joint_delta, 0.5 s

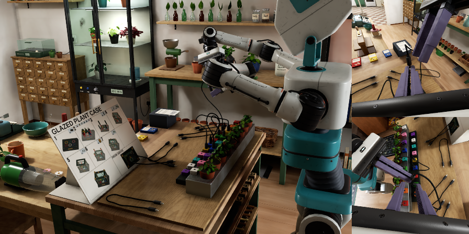R joints 106 36 -90 52 130 -110 -47, 514 -216 281, -27 49 -83, 91 -16 -39, 32. L joints 110 2 -98 104 -130 64 99, 497 -178 250, 70 -45 -55, -42 -89 20, 4. Torso joints 398. Base. Camera -57 1386 721, 41 -85 -33, -90 -43 -3

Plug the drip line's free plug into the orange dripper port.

R500493502497498502501500 L499502500501499498499496
